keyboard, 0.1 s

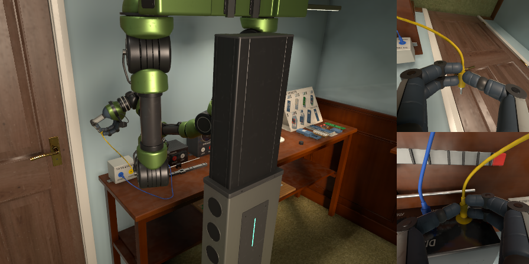R -200 780 1458, -15 99 -3, -74 -13 -66, 7, tips 0 -12 127, 12 12 129, -12 13 130. L -378 456 1125, -59 81 6, -62 -40 -67, 1, tips 0 8 126, 12 -9 130, -12 -11 131. Base. Camera 820, 1 37 93, 100 -2 0

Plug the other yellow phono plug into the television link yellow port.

R> r1 z16 index 0 -1 1 L> x1
